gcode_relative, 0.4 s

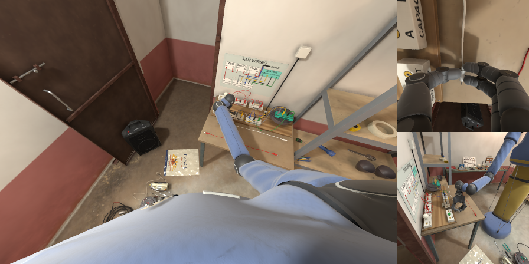R 803 -269 805, 2 6 -100, -91 41 0, 3, tips 0 -14 159, 15 10 160, -15 12 160. Base. Camera 126 -10 1734, 53 -4 -85, -8 -100 0

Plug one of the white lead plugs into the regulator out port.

G91 G1 X0.4 Y-0.4 Z6.2 A0.0 B0.0 C0.0 S0.0
